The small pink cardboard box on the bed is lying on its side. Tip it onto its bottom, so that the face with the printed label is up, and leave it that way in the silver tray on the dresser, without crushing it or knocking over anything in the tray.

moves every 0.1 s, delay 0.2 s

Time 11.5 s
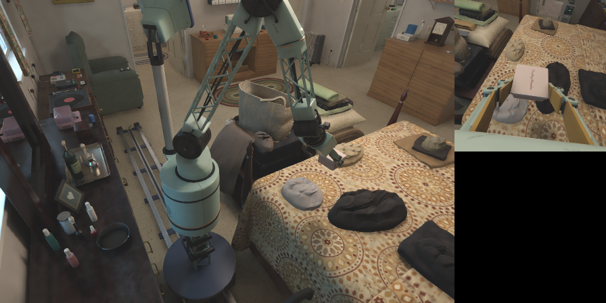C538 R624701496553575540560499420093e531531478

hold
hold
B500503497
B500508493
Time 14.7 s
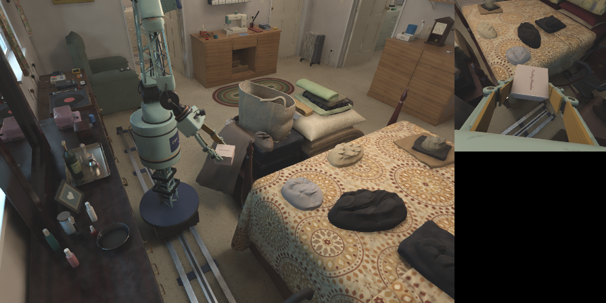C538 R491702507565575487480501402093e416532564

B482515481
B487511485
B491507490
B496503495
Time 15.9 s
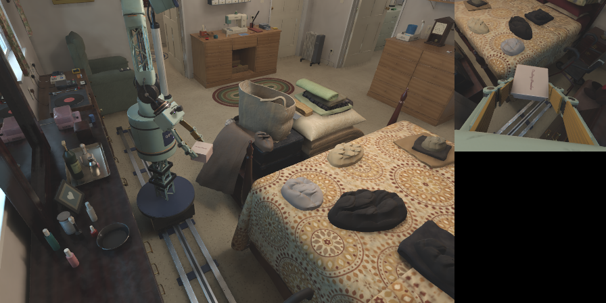C538 R464702513562576479468500405093e396531580

B463525465
B459526462
B454527459
B449527456
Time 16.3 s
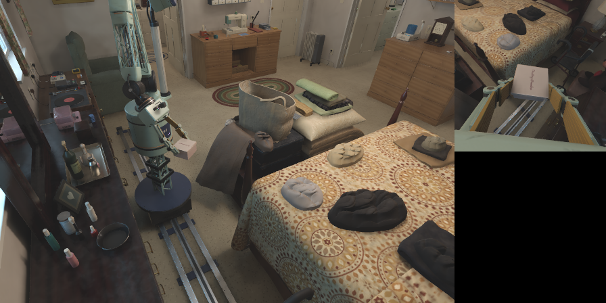C538 R439702520560576473458500409093e380531594

B445527454
B442527452
B439526450
B436524449
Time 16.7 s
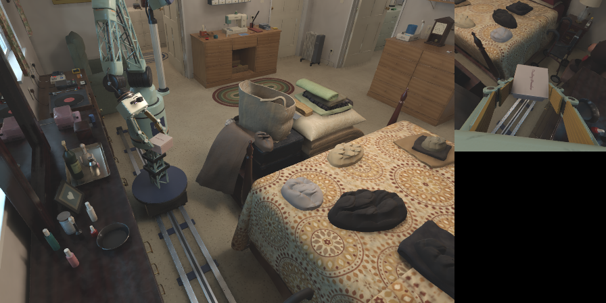C538 R410702532556575466448500415093e362531609

B433521448
B432519448
B432517448
B431514448
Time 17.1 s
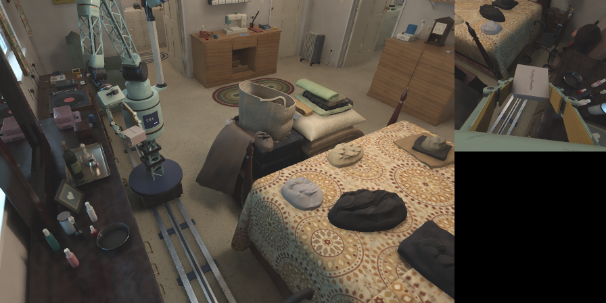C538 R365702553549575456434500425093e329532641

B432511449
B433508450
B436505452
B439503454
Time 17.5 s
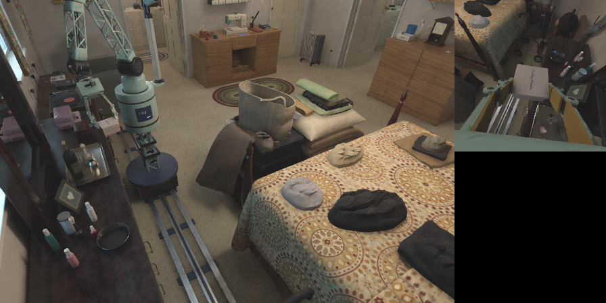C538 R325702576542575449423500436093e303532668

B442501456
B446499459
B451497462
B456496466
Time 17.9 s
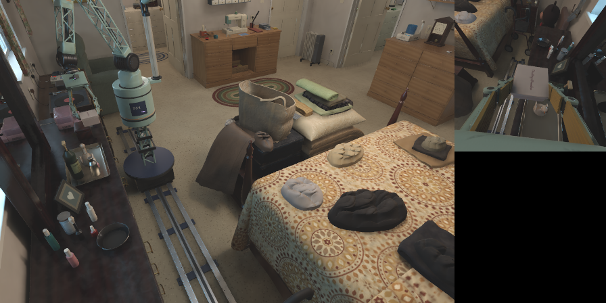C538 R290702598535575444415500447093e281532693

B461495469
B466495473
B471496477
B477496481
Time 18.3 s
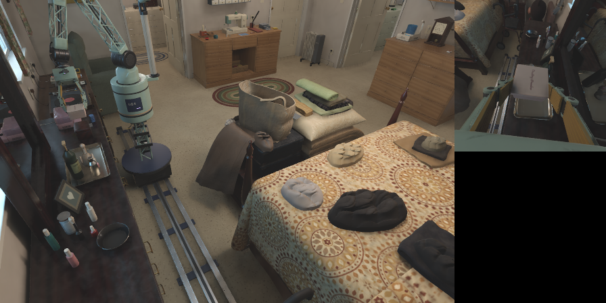C538 R265702616529575441410500455093e265532710

B482496485
B488497490
B494498495
hold
